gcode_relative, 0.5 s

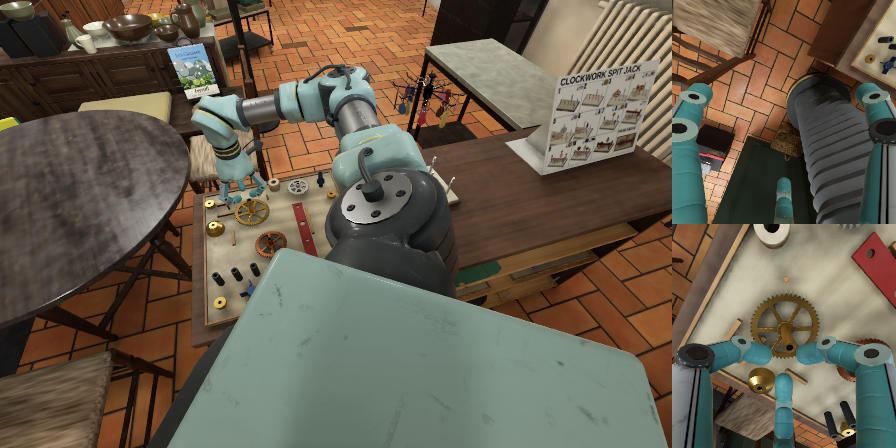R 459 -484 87, 1 0 -100, -71 71 -1, 27, tips 0 -22 133, 19 11 133, -19 11 133. L 488 56 375, 0 0 -100, 0 -100 0, 142, tips 0 82 147, 71 -41 147, -71 -41 147. Base. Head -71 53. Camera 50 -72 652, 19 -57 -80, -95 -33 0

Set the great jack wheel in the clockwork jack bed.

T1 G91 G1 X1.1 Y-0.8 Z-0.7 A0.1 B0.0 C0.9 S23.7
T1 M100 (thumb) 0.0 0.3 0.4
T1 M100 (index) 0.2 1.3 1.0
T1 M100 (middle) -0.3 0.2 1.0
